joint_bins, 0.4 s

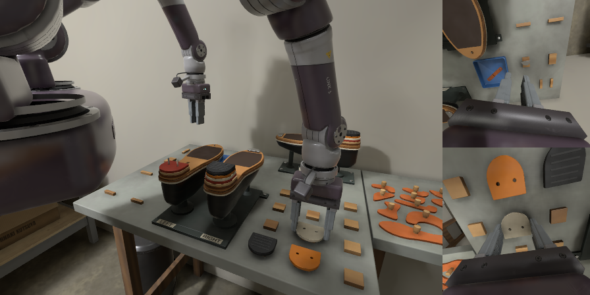R joints 0 59 30 66 1 25 -32, 503 -187 21, 0 0 -100, -52 86 0, 57. L joints 12 42 4 104 0 30 1, 462 275 189, -1 0 -100, -23 97 0, 24. Torso joints 803. Base. Camera 107 -452 359, 50 80 -32, 85 -53 -1

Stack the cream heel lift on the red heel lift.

128 124 128 131 128 130 128 127 128 128 128 128 128 128 128 64 128 128 128 128
